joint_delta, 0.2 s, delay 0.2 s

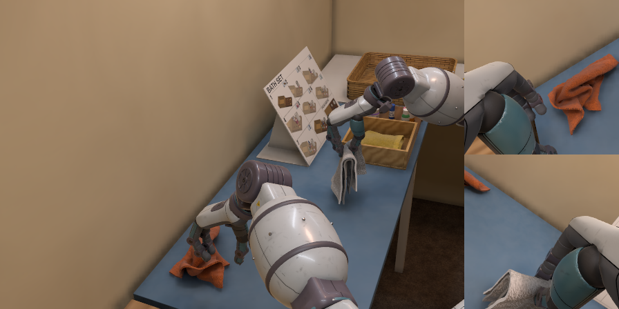R joints 36 45 -14 130 32 -92 36, 598 -276 967, 0 0 -100, 100 -1 0, 3, tips 15 40 153, 27 62 154, 5 65 156. L joints 72 45 -56 106 37 -77 51, 759 193 940, 0 0 -100, -100 0 0, 52, tips 21 -22 153, 30 -94 155, 6 -94 155. Torso joints 498. Camera 343 943 1693, 38 -77 -50, -91 -40 -8

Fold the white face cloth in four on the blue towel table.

R521494490477524474494497t509528491i502483493m501489495 L500500500499500501499501t500500500i500500500m500500500
